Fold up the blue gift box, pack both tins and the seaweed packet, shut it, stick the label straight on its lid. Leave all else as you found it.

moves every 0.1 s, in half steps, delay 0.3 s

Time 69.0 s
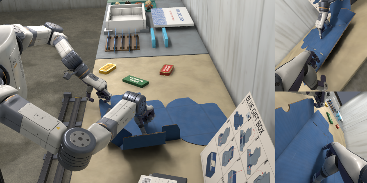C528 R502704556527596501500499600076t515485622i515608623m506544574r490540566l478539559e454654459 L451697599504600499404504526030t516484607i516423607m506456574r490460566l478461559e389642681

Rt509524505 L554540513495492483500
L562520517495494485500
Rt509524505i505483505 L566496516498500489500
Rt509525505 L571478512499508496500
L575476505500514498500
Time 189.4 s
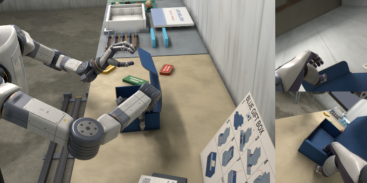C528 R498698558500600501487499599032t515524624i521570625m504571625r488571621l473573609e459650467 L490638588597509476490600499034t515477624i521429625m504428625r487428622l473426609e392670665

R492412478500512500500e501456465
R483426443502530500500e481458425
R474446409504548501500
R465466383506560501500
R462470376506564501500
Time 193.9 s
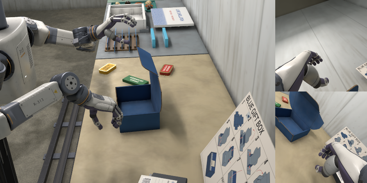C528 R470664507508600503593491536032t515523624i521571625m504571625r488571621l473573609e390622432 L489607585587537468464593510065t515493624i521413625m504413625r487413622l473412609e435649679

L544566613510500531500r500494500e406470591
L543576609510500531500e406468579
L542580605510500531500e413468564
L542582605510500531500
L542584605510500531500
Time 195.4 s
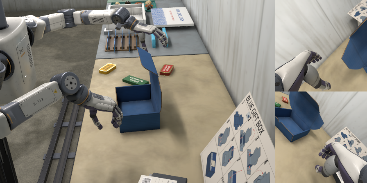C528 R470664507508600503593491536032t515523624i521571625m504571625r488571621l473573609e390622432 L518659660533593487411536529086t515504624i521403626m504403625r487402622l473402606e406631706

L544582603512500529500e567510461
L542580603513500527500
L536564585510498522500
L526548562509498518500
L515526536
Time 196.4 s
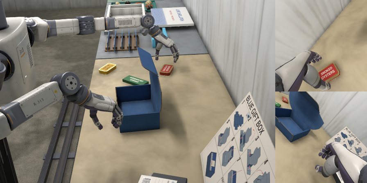C528 R470664507508600503593491536032t515523624i521571625m504571625r488571621l473573609e390623432 L531687694500600500405500532086t515504624i521403626m504403625r487402622l473402606e429636690

L500536502
L500560502
L502568502t500494500i500505500m500505500r500505500l500504502
L500564500
L500546500t500495500m500505500l500504502
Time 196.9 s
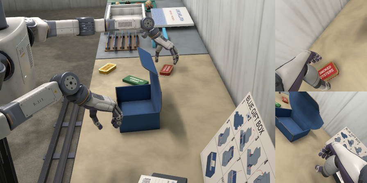C528 R470664507508600503593491536032t515523624i521571625m504571625r488571621l473573609e390623432 L531691694500600500405500532086t515504624i521403626m504403625r487402622l473402606e429637690

L500524500t500495500i500504500m500505500r500505500l500504502
Lt500495500i500504500m500505500l500504502
Lt500495500i500504500m500505500r500505500l500505501
Lt500495500i500505500m500505500r500505500l500505501
Lt500495500i500505500m500505500r500505500l500505500
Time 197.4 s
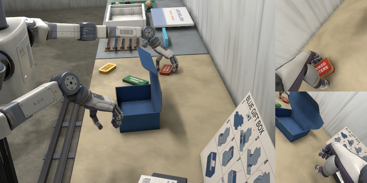C528 R470664507508600503593491536032t515523624i521571625m504571625r488571621l473573609e390623432 L531703694500600500405500532071t515496624i521410626m504410625r487409622l473408608e431643686

Lt500496500i500505500m500505500r500505500l499505500
Lt500496500i500505500m500505500r500505500
Lt500496500i500505500m500505500r500505500l500504500
Lt500501500i500505500m499500500r500505500l500505500
Lt500496500i500501500m500501500r500505500l500503500
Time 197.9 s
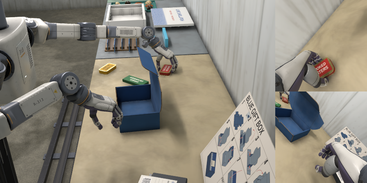C528 R470664507508600503593491536032t515523624i521571625m504571625r488571621l473573609e390623432 L531703694500600500405500532057t515489624i521417626m504418625r487417622l472417609e431643686

Lt500488499i500503499m500502499r500501500
Lt501480498i500506499m500504499r500501500
Li500508499m500504499
L500496500t500481497i500510499m500506499l500502500
L500488500m500507499r500503499
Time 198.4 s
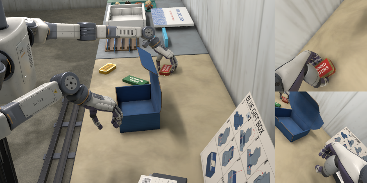C528 R470664507508600503593491536032t515523624i521571625m504571625r488571621l473573609e390623432 L531703694500600500405500532054t516488624i521419625m504419625r487420622l473421609e431643686

L498470500
L496446497500498500500t500482498
L483438484e466472538
L458448465500494500500e437470559
L432464445500490500500
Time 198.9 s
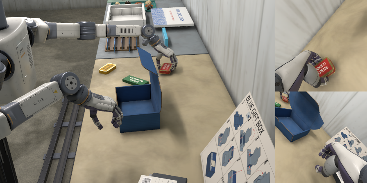C528 R470664507508600503593491536032t515523624i521571625m504571625r488571621l473573609e390623432 L531698694500600500405500531053t516487624i521419625m504419625r487420621l473423609e429641688

L411476427500488500500
L402480411500488500500
L400480398498486500500
L404478393498486502500t499482497r501502500
L410478392498486502500
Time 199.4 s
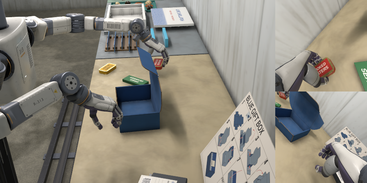C528 R470664507508600503593491536032t515523624i521571625m504571625r488571621l473573609e390622432 L517689683500600501403500525053t516487625i521419625m504419625r487420621l473423609e415635700

L417476389500486502500
L422474384500486502500
L427474379500486502500
L436474375498486500500e543508480
L446474373498486500500
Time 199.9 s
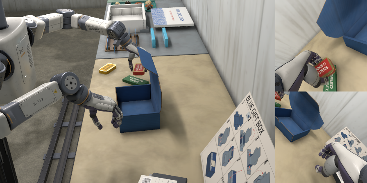C528 R470664507508600503593491536032t515523624i521571625m504571625r488571621l473573609e390622432 L492683654500600501401500511053t515487624i521419625m504419625r488419622l473423609e402632708

L458474367500486500500
L474478366500484502500
L501484365500484502500e626528403
L526492373500486502500e620520394
L552504394500488500500
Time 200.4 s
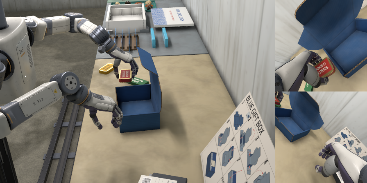C528 R470664507508600503593491536032t515523624i521571625m504571625r488571621l473573609e390622432 L479677622501600501400501498053t515487624i521419625m504419625r488419622l473423609e419637698

L562512425500490500500
L549512461
L525506487500496500500
hold
hold
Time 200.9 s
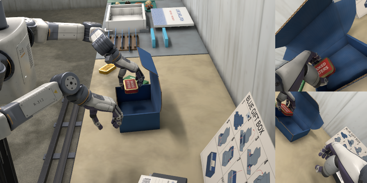C528 R470664507508600503593491536032t515523624i521571625m504571625r488571621l473573609e390623432 L489678600500600501401500489053t515487624i521419625m504419625r488419622l473423609e439641678

hold
L498516498498502500500
L496534499
L494560499
L496574499
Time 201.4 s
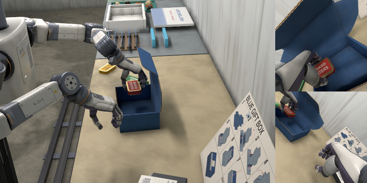C528 R470664507508600503593491536032t515523624i521571625m504571625r488571621l473573609e390623432 L490678599500600500401500488053t515487624i521419625m504419625r488419622l473423609e440641675

L498584500500502500500e485532501
L500578500
L500560502
L498540500t500486499i499507500m500505500r500502500
L500520500t500495500i500502500m500502500r500501500
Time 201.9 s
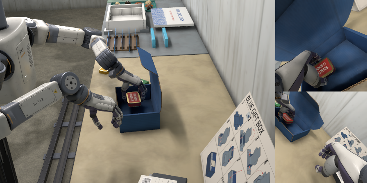C528 R470664507508600503593491536032t515523624i521571625m504571625r488571621l473573609e390623432 L490697599500600500401500489053t515487624i521419625m504419625r488419622l473423609e437649676

Lt500501500i500499500m500499500r500499500l500499500
Lt500503500i500497500m500497500r500497500l500496500
Lt500505500i500495500m500495500r500494500l500494500
Lt500511500i500489500m500489500r500489500l500487499
Lt500508500i500492500m500492500
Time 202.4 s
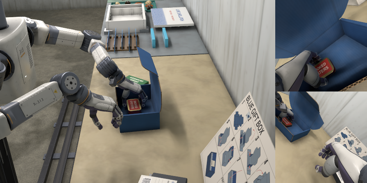C528 R470664507508600503593491536032t515523624i521571625m504571625r488571621l473573609e390623432 L490702599500600500401500489057t515490624i521417625m504418626r488418622l473422609e436652675

Lr500495500
hold
Ll500498500
hold
Ll500498499
hold
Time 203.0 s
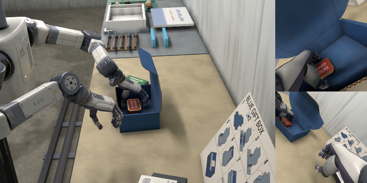C528 R470664507508600503593491536032t515523624i521571625m504571625r488571621l473573609e390623432 L490702599500600500401500489075t515499625i521408625m504408626r488408622l473409608e436652675

hold
Ll499497499e495514497
Le483540492
Le473562484
Le468572479
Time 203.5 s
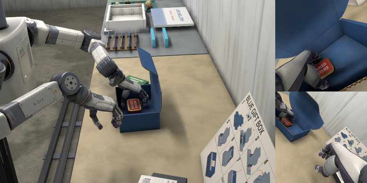C528 R470664507508600503593491536032t515523624i521571625m504571625r488571621l473573609e390623432 L490702599500600500401500489076t515499624i521408625m504408626r488408622l473409608e436653675

Le464572474
Le464572468
Le463570462
Le462568457
Le463564454
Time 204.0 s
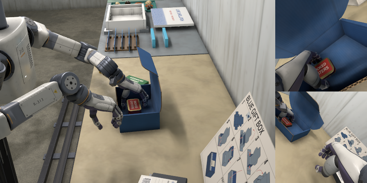C528 R470664507508600503593491536032t515523624i521571625m504571625r488571621l473573609e390623432 L490702599500600500401500489076t515499624i521408625m504408626r488408622l472407608e430666672

Le470550459
hold
hold
hold
L500488500
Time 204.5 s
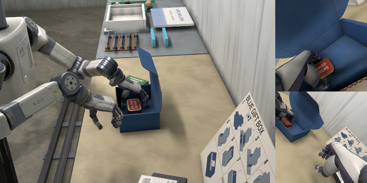C528 R470664507508600503593491536032t515523624i521571625m504571625r488571621l473573609e390623432 L490702599500600499401500489076t515499624i521408625m504408626r488408622l472406608e421681662

L500470500
L500444500
L500424500t500502500i500497500m500497500r500497500l500498499
L498410510
L491410523500504500500t500505500i500495500m500495500r500495500l500495498
L477440561500510500500
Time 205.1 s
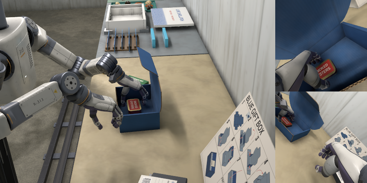C528 R470664507508600503593491536032t515523624i521571625m504571625r488571621l473573609e390623432 L490695599500600500401500489076t515499624i521408625m504408626r488408622l472406608e424680660

L462474596500516500500t500502500
L452500625500520502500
L449508630500522502500e392472627
L449510630500522500500e376454626
L449512628500520500500
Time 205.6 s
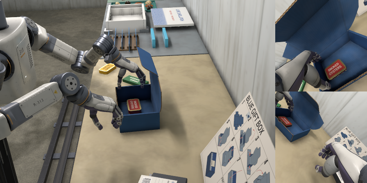C528 R470664507508600504593491536032t515523624i521571625m504571625r488571621l473573609e390623432 L486680609501600500400501495086t515504624i521402625m504403626r488402622l473402606e423675669

L449512630500520500500
L449510630500520500500
L457506612500518500500
L468506587500514500500
L473506574500512500500e427462516
